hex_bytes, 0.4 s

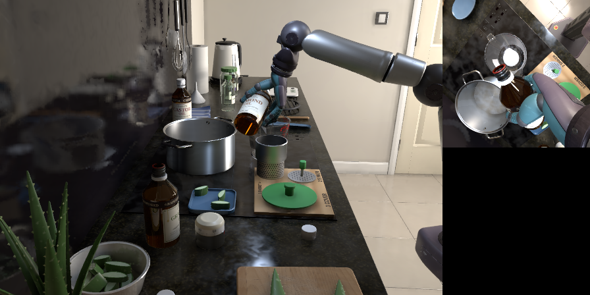R 84 334 1154, -81 57 11, 58 79 18, 56, tips 15 13 124, 21 83 125, 4 86 125, -13 87 122, -27 87 110. Base. Camera 520, 0 37 93, 100 0 0

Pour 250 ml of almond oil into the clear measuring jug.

7DC8138269196C69F393E800800800800800800800800800800800800800800800800800800
